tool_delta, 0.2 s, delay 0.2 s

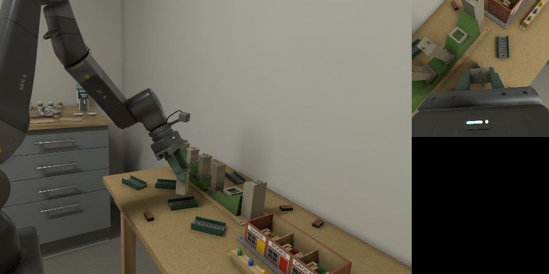R -42 314 754, 52 84 -12, -23 0 -97, 39. Base. Camera 419, 2 26 97, 100 -6 0

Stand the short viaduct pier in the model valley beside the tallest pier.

R553473522481501529490 B500500500
